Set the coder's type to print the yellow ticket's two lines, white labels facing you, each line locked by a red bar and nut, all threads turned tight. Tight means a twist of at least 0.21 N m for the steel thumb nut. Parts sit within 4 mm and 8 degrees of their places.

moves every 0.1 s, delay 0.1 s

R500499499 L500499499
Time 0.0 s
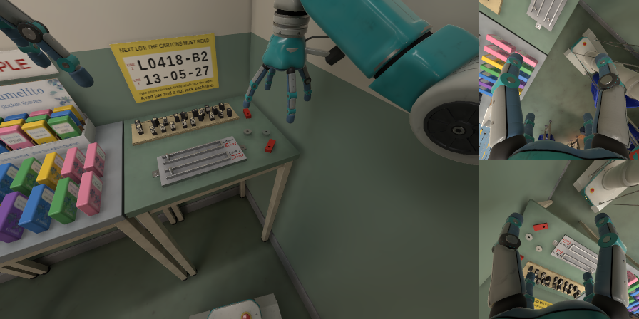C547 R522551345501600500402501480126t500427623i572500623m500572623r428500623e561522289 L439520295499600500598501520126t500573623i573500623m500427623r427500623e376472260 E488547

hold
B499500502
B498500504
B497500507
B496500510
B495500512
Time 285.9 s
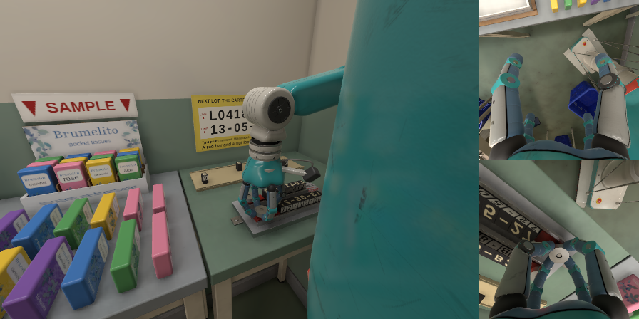C522 R514562332500600501400500491023t500482622i518500622m500518623r482500622e581492352 L414485228500600500551501586126t500573623i573500623m500427623r427500623e397458163 E440522

R501497499500556500500
R501497500500556500500
R501498500500556501500
R501498499500557501500
R501497499500557500500
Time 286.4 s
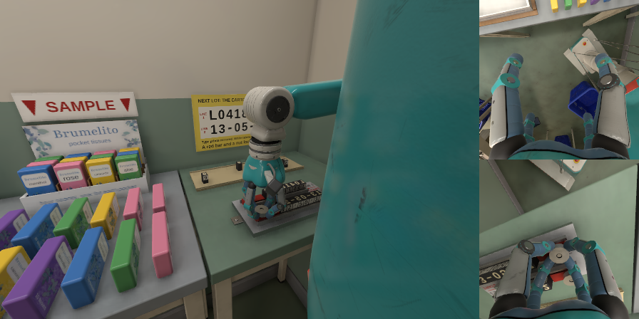C522 R513567333500600500443500582023t500482622i518500622m500518623r482500622e583505350 L413490229500600500551501586126t500573623i573500623m500427623r427500623e396463164 E440522

R500498500500556500500
R500498500500556500500
R501497500500557500500
R501498500500555500500
R501498500500548500500
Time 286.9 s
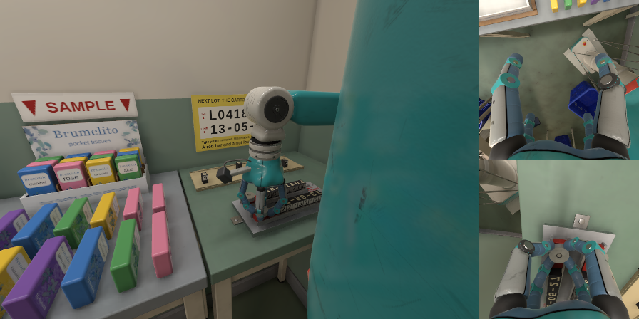C522 R513567333500600500542500591024t500481622i519500622m500518623r482500623e584516345 L413490229500600500551501586126t500573623i573500623m500427623r427500623e396463164 E440522

R500498499500537500500
R500498499500521500500t500516492i478500488m500479489
R500498500501508500500
hold
R500498500500501500500t500514492i480500489m500481490r520500489
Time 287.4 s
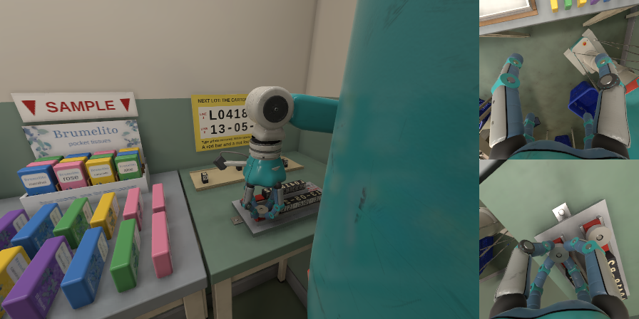C522 R513567333500600501577499564022t500482622i518500622m500517622r483500622e584520342 L413490229500600500551501586126t500573623i573500623m500427623r427500623e396463164 E440522

hold
Rt500510495i485500493m500486493r515500493
R500498500500500500500t500504499i495500498m500495498r505500498
R500498500500497500500t500499500i501500500m500501500r499500500
R500498499500485500500t500498500i502500500m500502500r498500500
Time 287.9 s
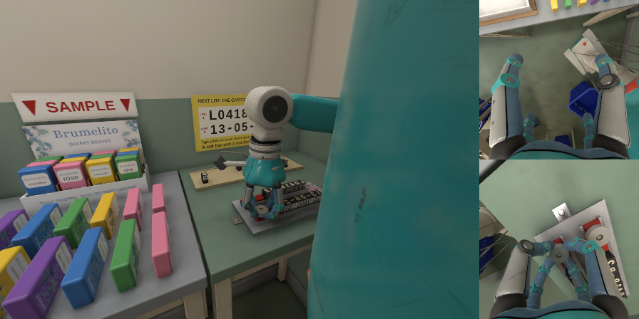C522 R513567333500600500577500564023t500481622i518500622m500518622r482500623e584520343 L413490229500600500551501586126t500573623i573500623m500427623r427500623e396463164 E440522

R500498499500473501500t500497500i503500500m500503500r498500500
R501499500500465501500t500496500i504500500m500503500r497500500
R501499500500461500500t500496500i505500500m500506500r494500499
R500499500500459500500t500497500
R500499499500460500500t500498500r496500500
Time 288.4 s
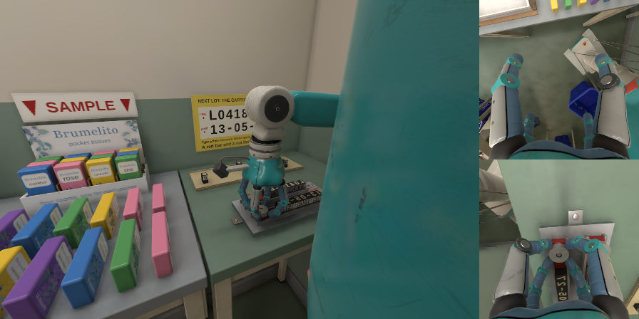C522 R513566333500600500528500596034t500476623i524500622m500524623r476500623e584512347 L413490229499600500551501586126t500573623i573500623m500427623r427500623e396463164 E440522

R501499499500466500500
R501499500500473500500i501500501
R500499500500485500500
hold
hold
